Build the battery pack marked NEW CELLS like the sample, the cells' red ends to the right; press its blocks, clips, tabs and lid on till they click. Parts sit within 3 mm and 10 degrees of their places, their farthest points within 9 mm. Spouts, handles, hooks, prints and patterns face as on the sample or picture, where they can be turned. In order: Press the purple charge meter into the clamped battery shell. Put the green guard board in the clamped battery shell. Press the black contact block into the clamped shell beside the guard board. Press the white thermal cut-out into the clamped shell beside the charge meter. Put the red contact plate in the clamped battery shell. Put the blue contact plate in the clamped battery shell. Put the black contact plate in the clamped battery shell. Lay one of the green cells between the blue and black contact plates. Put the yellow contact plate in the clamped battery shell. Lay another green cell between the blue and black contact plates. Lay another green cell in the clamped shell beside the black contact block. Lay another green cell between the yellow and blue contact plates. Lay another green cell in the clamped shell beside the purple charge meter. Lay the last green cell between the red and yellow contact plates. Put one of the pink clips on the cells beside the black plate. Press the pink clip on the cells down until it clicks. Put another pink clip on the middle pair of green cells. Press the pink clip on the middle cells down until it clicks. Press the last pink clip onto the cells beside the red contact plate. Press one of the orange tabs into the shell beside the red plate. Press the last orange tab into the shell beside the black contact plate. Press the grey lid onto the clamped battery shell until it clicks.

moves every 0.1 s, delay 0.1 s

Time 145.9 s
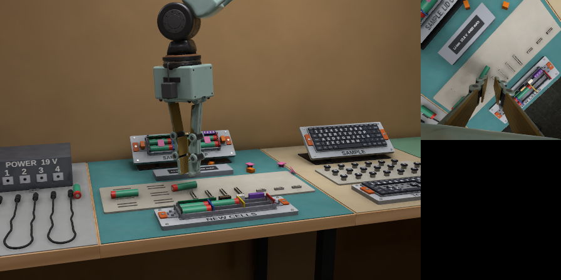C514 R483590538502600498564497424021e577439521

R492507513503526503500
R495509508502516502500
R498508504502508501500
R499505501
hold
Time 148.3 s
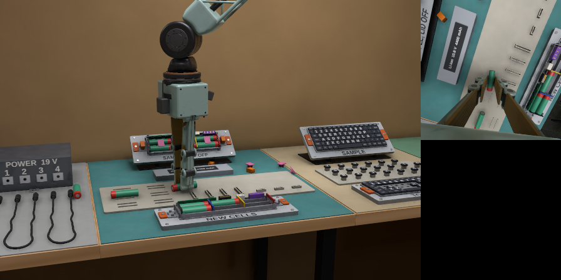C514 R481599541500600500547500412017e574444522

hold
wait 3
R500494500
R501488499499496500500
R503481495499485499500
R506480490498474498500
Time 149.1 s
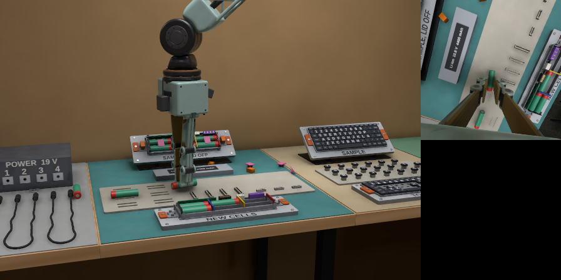C514 R482595541500600499555499417016e576441522

R509483484498466498500
R512487482497461497500
R512493481498459496500
R512495481498459495500
R511498481499459495500
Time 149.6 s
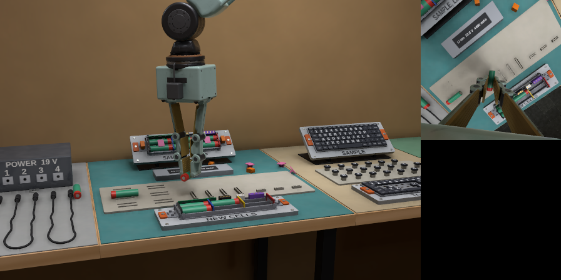C514 R487589532505600498594495465016e579437517

R511498481499458495500
R511499481500458495500
R511499481501458496500
R511500481502458496500
R511500481502458496500
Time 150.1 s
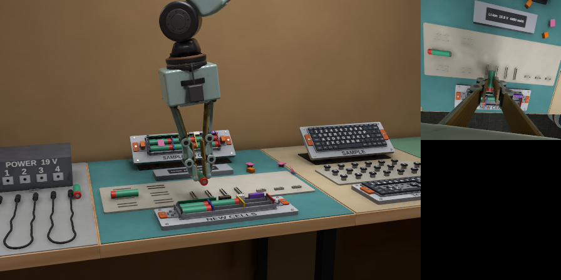C514 R493588522511599505590487541016e579435507

R512501481502458496500
R512500480503459497500
R513500479503459498500
R514500479504459499500
R515501478504459499500
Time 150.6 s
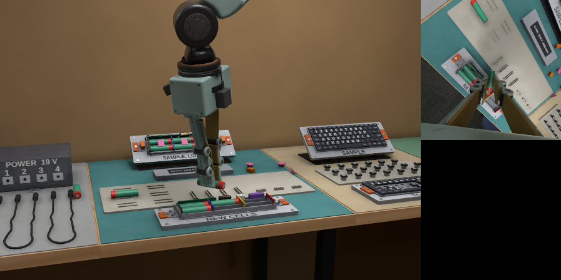C514 R499588512507598519535480592016e585429495

R516501478503461499500
R515502480502468499500
R513503483502475499500
R508506488501484499500
R504507493500492500500
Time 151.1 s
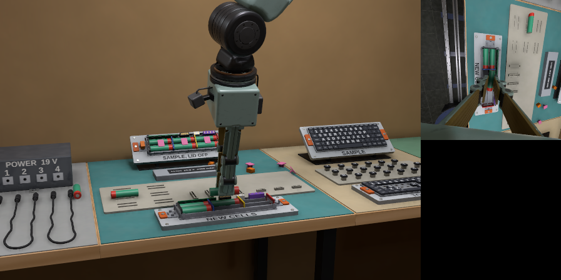C514 R507590502494596525477474594016e593422487

hold
hold
hold
R500500500
hold
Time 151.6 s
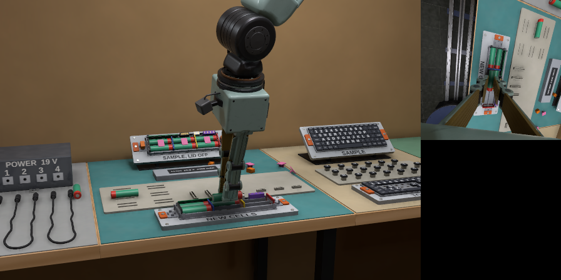C514 R508591500493597525473474593016e593422487

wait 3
R500502500
R500503500
R500506500
R501508500
R500511500
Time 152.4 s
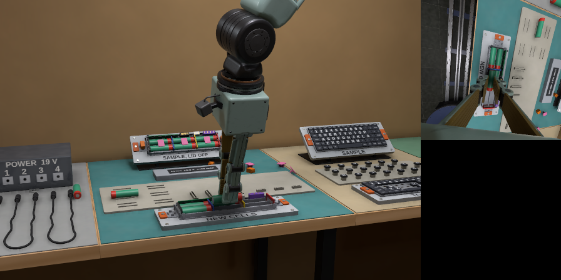C514 R508593500493597525473474593016e592423487

R500510500
hold
hold
R501500500
hold
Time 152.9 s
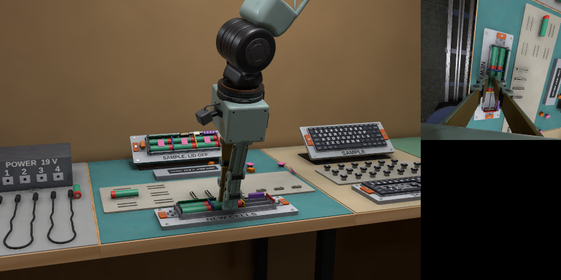C514 R508596500492597525473474593016e590425487

hold
hold
R500500500500500500510
R500500500500500500504
hold
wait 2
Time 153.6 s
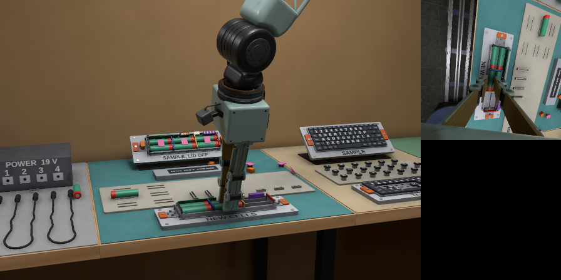C514 R508596500493597525473474593021e590425487

hold
R499494501
R496488502500502500500
R487485505499512499500
R477489509498524499500
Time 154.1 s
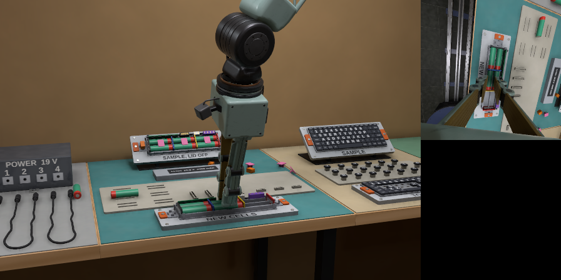C514 R506592501494597525480475595021e591424488

R470494513497533499500
R469496514497538500500
R469498514497541501500
R471500513497542502500
R473501513497541503500
